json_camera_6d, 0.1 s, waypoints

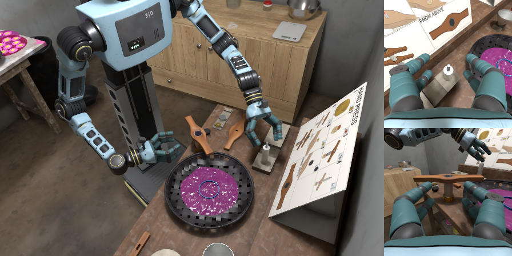R -69 59 1141, 92 -33 22, 39 65 -66, 56, tips 19 -36 131, 19 36 131, -19 36 131, -19 -36 131. L 260 41 1044, 27 95 -14, -96 25 -14, 64, tips 19 40 131, 19 -40 131, -19 -40 131, -19 40 131. Base. Camera 1745, -8 -69 -72
{"right": {"position": [-0.069, 0.059, 1.141], "rotation": [-0.079, -0.687, -0.723, 0.391, 0.646, -0.656], "gripper": 0.056, "thumb": [0.019, -0.036, 0.131], "index": [0.019, 0.036, 0.131], "middle": [-0.019, 0.036, 0.131], "ring": [-0.019, -0.036, 0.131]}, "left": {"position": [0.260, 0.041, 1.044], "rotation": [0.099, -0.172, -0.980, -0.958, 0.252, -0.140], "gripper": 0.064, "thumb": [0.019, 0.040, 0.131], "index": [0.019, -0.040, 0.131], "middle": [-0.019, -0.040, 0.131], "ring": [-0.019, 0.040, 0.131]}, "base": [0.000, 0.000, 0.000]}

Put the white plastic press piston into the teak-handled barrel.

{"right": {"position": [-0.069, 0.060, 1.141], "rotation": [-0.079, -0.686, -0.723, 0.391, 0.646, -0.656], "gripper": 0.056, "thumb": [0.019, -0.036, 0.131], "index": [0.019, 0.037, 0.131], "middle": [-0.019, 0.036, 0.131], "ring": [-0.019, -0.036, 0.131]}, "left": {"position": [0.264, 0.057, 1.051], "rotation": [0.098, -0.171, -0.980, -0.958, 0.252, -0.139], "gripper": 0.045, "thumb": [0.019, 0.028, 0.131], "index": [0.019, -0.028, 0.132], "middle": [-0.019, -0.028, 0.132], "ring": [-0.019, 0.029, 0.131]}, "base": [0.000, 0.000, 0.001]}
